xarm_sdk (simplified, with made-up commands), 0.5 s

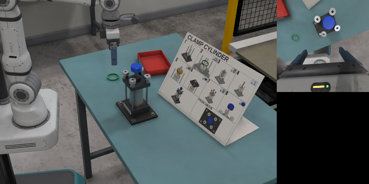R 424 -67 267, 0 0 -100, 0 -100 0, 110. Camera 336 -1386 1027, 12 81 -58, 99 -14 0
arm.set_servo_cartesian([424.2, -67.2, 267.3, 180.0, 0.0, 0.0])
arm.set_gripper_position(850)

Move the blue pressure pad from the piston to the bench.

arm.set_servo_cartesian([451.3, -75.4, 271.7, 180.0, -0.1, 5.7])
arm.set_gripper_position(498)
